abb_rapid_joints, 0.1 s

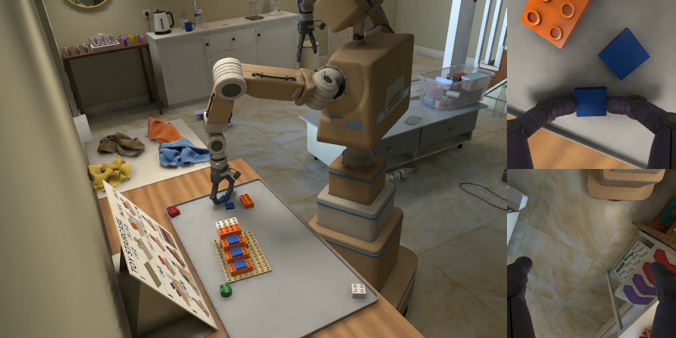R joints 151 21 -116 98 -83 53 67, 349 -213 352, 0 0 -100, 0 100 0, 126, tips 0 -74 146, 0 74 147. L joints -52 130 4 107 -30 8 47, 314 478 2, 0 0 -100, -6 100 0, 26, tips 0 21 130, 0 -22 130. Torso joints 435. Base. Camera -530 1361 814, 54 -68 -50, -81 -58 -8
T_ROB_R: MoveAbsJ [151.2,20.9,-116.1,98.2,-83.4,52.9,67.3], vmax, fine, tool0;
T_ROB_R: g_MoveTo 126.1;
T_ROB_R: Set_thumb [0.0,-74.4,146.1];
T_ROB_R: Set_index [0.0,73.7,146.7];
T_ROB_L: MoveAbsJ [-51.8,129.6,3.8,107.0,-30.4,7.5,46.5], vmax, fine, tool0;
T_ROB_L: g_MoveTo 26.4;
T_ROB_L: Set_thumb [0.0,21.3,129.7];
T_ROB_L: Set_index [0.0,-21.6,130.3];
Set_torso [434.6];
Set_base [0.0,0.0,0.0];

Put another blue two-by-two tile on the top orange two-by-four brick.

T_ROB_R: MoveAbsJ [151.2,21.0,-116.1,98.2,-83.4,52.9,67.3], vmax, fine, tool0;
T_ROB_R: Set_index [0.0,73.6,146.8];
T_ROB_L: MoveAbsJ [-50.6,129.5,3.4,107.6,-30.9,7.7,46.6], vmax, fine, tool0;
T_ROB_L: g_MoveTo 10.9;
T_ROB_L: Set_thumb [0.0,9.2,121.8];
T_ROB_L: Set_index [0.0,0.3,116.7];
Set_base [0.2,-0.1,0.0];
